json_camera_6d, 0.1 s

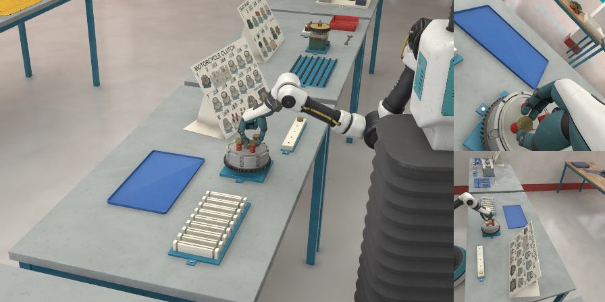R 85 -35 2053, -1 88 47, -98 -11 19, 22, tips 15 28 124, 24 65 125, 7 64 126, -10 40 65, -21 39 59. Base. Camera 1054, 1 -88 -47
{"arm": {"position": [0.085, -0.035, 2.053], "rotation": [-0.221, 0.458, -0.861, -0.975, -0.115, 0.190], "gripper": 0.022, "thumb": [0.015, 0.028, 0.124], "index": [0.024, 0.065, 0.125], "middle": [0.007, 0.064, 0.126], "ring": [-0.010, 0.040, 0.065], "little": [-0.021, 0.039, 0.059]}, "base": [0.000, 0.000, 0.000]}

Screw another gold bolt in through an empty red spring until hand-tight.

{"arm": {"position": [0.084, -0.034, 2.053], "rotation": [-0.238, 0.455, -0.858, -0.971, -0.122, 0.205], "gripper": 0.018, "thumb": [0.015, 0.027, 0.124], "index": [0.024, 0.061, 0.126], "middle": [0.007, 0.058, 0.126], "ring": [-0.010, 0.040, 0.066], "little": [-0.021, 0.039, 0.060]}, "base": [0.000, 0.000, 0.000]}
